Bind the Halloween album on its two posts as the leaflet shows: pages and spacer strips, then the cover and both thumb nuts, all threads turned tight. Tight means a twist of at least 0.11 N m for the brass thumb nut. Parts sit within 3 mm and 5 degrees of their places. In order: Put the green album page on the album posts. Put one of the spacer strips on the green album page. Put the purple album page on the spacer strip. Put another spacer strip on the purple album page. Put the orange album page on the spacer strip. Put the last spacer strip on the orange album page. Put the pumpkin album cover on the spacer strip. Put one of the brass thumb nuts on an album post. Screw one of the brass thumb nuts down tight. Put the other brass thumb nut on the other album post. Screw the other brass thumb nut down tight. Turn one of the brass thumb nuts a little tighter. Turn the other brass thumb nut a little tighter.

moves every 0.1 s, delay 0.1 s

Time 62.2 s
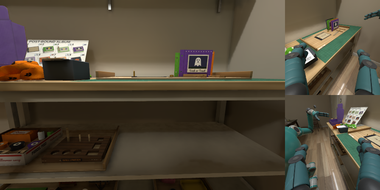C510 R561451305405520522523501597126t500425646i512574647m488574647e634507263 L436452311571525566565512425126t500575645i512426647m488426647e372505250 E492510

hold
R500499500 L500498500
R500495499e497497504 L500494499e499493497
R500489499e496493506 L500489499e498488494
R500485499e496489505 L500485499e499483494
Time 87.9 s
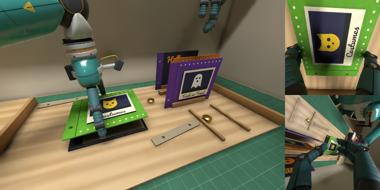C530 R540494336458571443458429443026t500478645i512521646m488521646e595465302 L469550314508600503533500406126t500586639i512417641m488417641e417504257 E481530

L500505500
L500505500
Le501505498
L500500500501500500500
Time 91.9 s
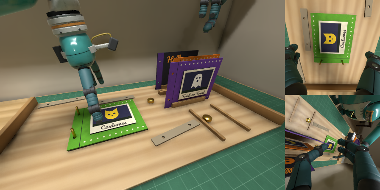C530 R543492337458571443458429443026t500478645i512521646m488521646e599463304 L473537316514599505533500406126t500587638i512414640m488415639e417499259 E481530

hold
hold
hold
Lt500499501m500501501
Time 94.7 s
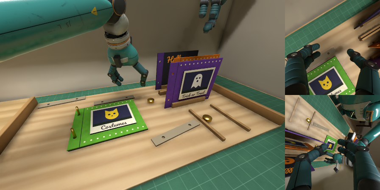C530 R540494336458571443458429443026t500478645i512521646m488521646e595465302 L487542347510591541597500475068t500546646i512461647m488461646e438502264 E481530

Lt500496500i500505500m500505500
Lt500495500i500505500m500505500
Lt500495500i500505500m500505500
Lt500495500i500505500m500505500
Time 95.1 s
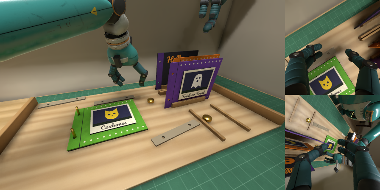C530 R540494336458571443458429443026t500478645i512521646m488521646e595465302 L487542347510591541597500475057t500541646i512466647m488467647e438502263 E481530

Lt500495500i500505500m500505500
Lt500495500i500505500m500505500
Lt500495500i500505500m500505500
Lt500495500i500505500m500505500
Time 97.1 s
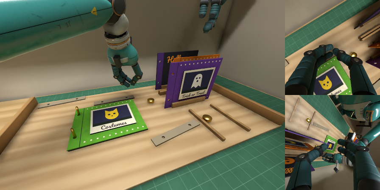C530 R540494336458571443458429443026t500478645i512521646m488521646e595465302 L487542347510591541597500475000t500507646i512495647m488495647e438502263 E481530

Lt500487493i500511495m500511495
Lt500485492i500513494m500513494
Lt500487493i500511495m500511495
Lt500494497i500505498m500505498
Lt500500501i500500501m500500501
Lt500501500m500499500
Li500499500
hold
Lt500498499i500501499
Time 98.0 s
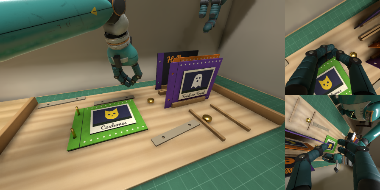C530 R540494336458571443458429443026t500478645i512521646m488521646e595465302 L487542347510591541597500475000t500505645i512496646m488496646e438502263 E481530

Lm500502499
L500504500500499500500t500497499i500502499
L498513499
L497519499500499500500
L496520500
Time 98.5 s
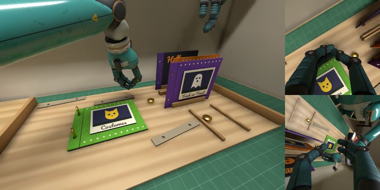C530 R540494336458571443458429443026t500478645i512521646m488521646e595465302 L486547347510591541597500476000t500505645i512497646m488497646e437504262 E481530

L498516500
L500511499
L500507499
L500506500
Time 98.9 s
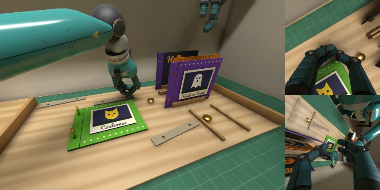C530 R540494336458571443458429443026t500478645i512521646m488521646e595465302 L486552347510591541597500476000t500505645i512497646m488497646e438506261 E481530

L500505500
L500503500
hold
hold
hold
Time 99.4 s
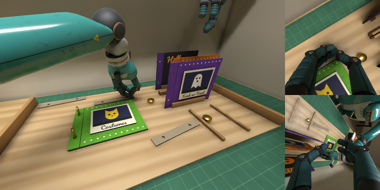C530 R540494336458571443458429443026t500478645i512521646m488521646e595465302 L485553347510591541597500476000t500505645i512497646m488497645e438506261 E481530

L505503506
L511503512
L513502515
L513502516
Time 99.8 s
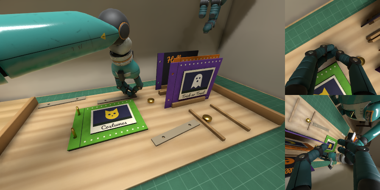C530 R540494336458571443458429443026t500478645i512521646m488521646e595465302 L489553351510591541597500476000t500505645i512497646m488498645e444502264 E481530

L513502516m500500501
L512502514
L508502509t500498499
hold
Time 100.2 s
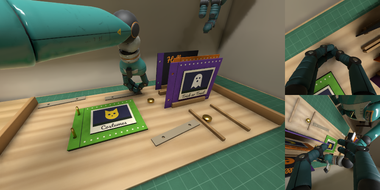C530 R540494336458571443458429443026t500478645i512521646m488521646e595465302 L493553356510591541597501476000t500505645i512497646m488497645e453496267 E481530

hold
hold
L500493500
L500483500
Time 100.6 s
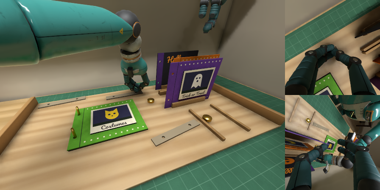C530 R540494336458571443458429443026t500478645i512521646m488521646e595465302 L494552356510591541597500476000t500505645i512497646m488497646e452496267 E481530

L500477501
L500478500
L500487500
L500496500
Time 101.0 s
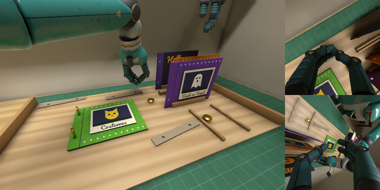C530 R540494336458571443458429443026t500478645i512521646m488521646e595465302 L493543357510591541597500476000t500505645i512497646m488496646e450493268 E481530

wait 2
Lt500499500
Lt500507503i500492503m500491503
Lt500527509i500474507m500474507
Lt500548507i500446505m500446505
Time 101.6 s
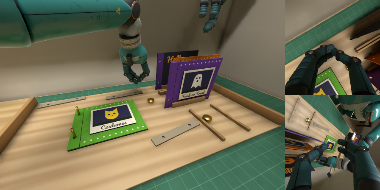C530 R540494336458571443458429443026t500478645i512521646m488521646e595465302 L493543357510591541597500476000t500509646i512493648m488492648e450493268 E481530

Lt500553500i500442498m500443498
Lt500541494i500461496m500461496
Lt500526493i500476494m500477494
Li500488496m500488496
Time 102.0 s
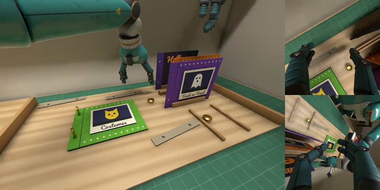C530 R540494336458571443458429443026t500478645i512521646m488521646e595465302 L493543357510591541597500476113t500565649i512435650m488435650e450493268 E481530

Lt500507497
R499500499 L499499499501501500500
R494500497506498503500 L493490495504508504500e484509496
R487500495513497507500 L485479489507517509500e468512494
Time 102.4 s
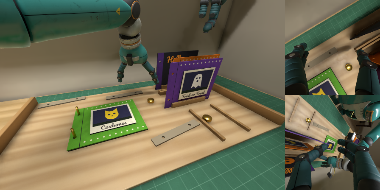C530 R539494335458571444459430442026t500478645i512521646m488521646e596465302 L493542356510590542597502474126t500575646i512426647m488427647e447495267 E481530

R481500493519495510500 L478468483511525514500
R477501491523493511500 L475464479513530518500
R475500490525492511500 L473461477514533520500
R475501490525492509500 L473461477514532522500
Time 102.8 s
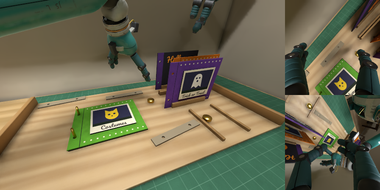C530 R530494333452579463474447419026t500478645i512521646m488521646e605464297 L483528349509584554576530442126t500576645i512426647m488426647e425495264 E481530

R475501490526492508500 L472460478514531524500e453482488
R475500490526492507500 L472459478513530525500e457478487
R475501490527492505500 L472459478513529526500
R475501490527492503500 L474462480513526526500
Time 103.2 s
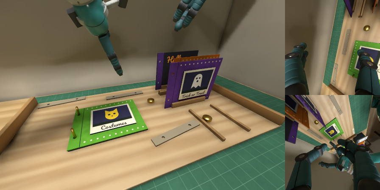C530 R519495329446584489490481402026t500478645i512521646m488521646e610463293 L471510339508573568527564428126t500576645i512426647m488426647e405486258 E481530

R475501490527491502500 L477467483511522524500
R476501491526491501500 L483475487508516518500
R475502491527491499500 L491486492505509510500
R474502490527492497500
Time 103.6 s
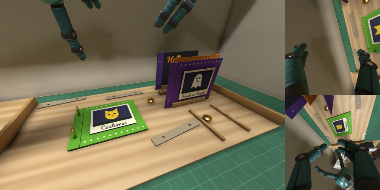C530 R508496326445582517504522403026t500478645i512521646m488521646e609463294 L462497332507564576484576437126t500576645i512426647m488426647e395477252 E481530

R474502490526492495500
R475502491526492494500
R475502492526493493500
R476502491526494492500
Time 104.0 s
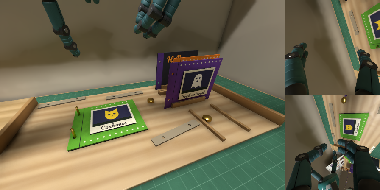C530 R496496322448575542518558420026t500478645i512521646m488521646e598465301 L462496332507564577483576438126t500576645i512426647m488426647e395477252 E481530

R479501493522496493500
R483500495517497494500
R491500497510498496500
hold
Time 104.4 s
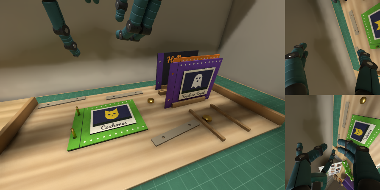C530 R488496320452565560530576442026t500478645i512521646m488521646e586467306 L462496332507564577483576438126t500576645i512426647m488426647e395477252 E481530

L500499500
hold
hold
hold
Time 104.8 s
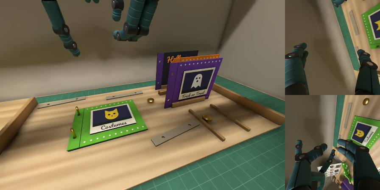C530 R488496320453564560531576443026t500478645i512521646m488521646e586467306 L462496332507564577483576438126t500576645i512426647m488426647e394477252 E481530

B500498500
B502492500
B504484500
B506476500
L503501502 B508472500
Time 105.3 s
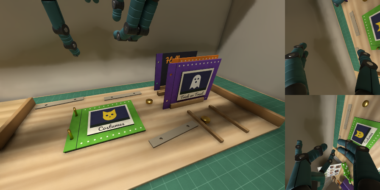C530 R491500320452564560531576443026t500478645i512521646m488521646e591471308 L465499332507564577483577438126t500576645i512426647m488426647e400480253 E481530

B508471500
B507473501
B506478501
B504484500
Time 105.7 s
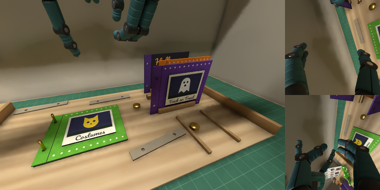C530 R491494323452564560531576443026t500478645i512521646m488521646e590465309 L466494335507564576483576438126t500576645i512426647m488426647e399475255 E481530

hold
hold
L497500498500500500500
hold
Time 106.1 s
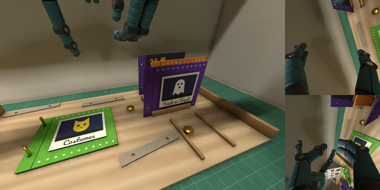C530 R489496320452564560531576443026t500478645i512521646m488521646e588467306 L464496332507564577483576438126t500576645i512426647m488426647e396476252 E481530

hold
hold
hold
hold
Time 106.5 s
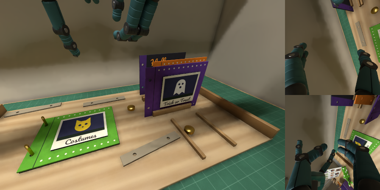C530 R490496321452564560531576443026t500478645i512521646m488521646e589467307 L464496333507564576483576437126t500576645i512426647m488426647e397477253 E481530

L496496502495497497500t500492500i500507500m500506500
L492493505490494495500t500487500i500512500m500512500
L490491507486491493500t500488500i500512500m500511500
L490492508483489491500t500491500i500511500m500510500
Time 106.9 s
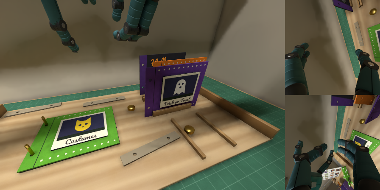C530 R490496321452564560531576443026t500478645i512521646m488521646e589467307 L462495334506571570491570429113t500566646i512436647m488435647e399473255 E481530

L493499506482487491500t500493500i500511500m500511500
L497508503482487493500t500494500i500511500m500511500
L502515501485489495500t500494500i500511500m500511500
L505519500488491496500t500494500i500511497m500511498
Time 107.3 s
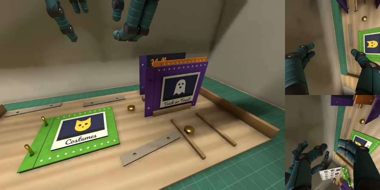C530 R490496321452564560531576443026t500478645i512521646m488521646e589467307 L459496336505587550514549414091t500557646i512449647m488448647e405470260 E481530

L505521500490492497500t500493500i500511492m500511494
L505521501491492498500t500492500i500512487m500512488
L506521502492493498500t500491497i500512487m500512486
L506520502493494498500t500491494i500511492m500511490
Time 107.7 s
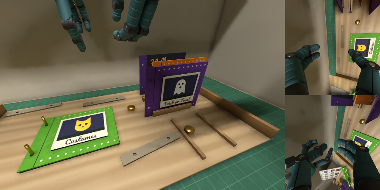C530 R490496321452564560531576443026t500478645i512521646m488521646e589467307 L462505336503593536527534410066t500548646i512465637m488464638e411473263 E481530

L506521503493494499500t500491491i500505496m500509495
L506521504494494499500t500488487m500502498
L506520504495495499500t500489489i500503499m500503499
L506520504495495499500t500492494e515510505
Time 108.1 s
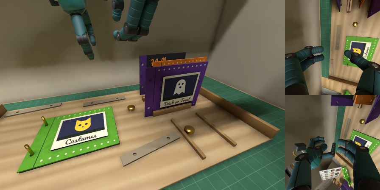C530 R490496321452564560531576443026t500478645i512521646m488521646e589467307 L464515337502596527535524410044t500534634i512472631m488473631e417476266 E481530

L507520504494495499500t500494498
L506521504494495500500t500503504i500503499m500503499
L506521505495495500500t500506502i500501500m500501500
L506520505495495500500t500497499
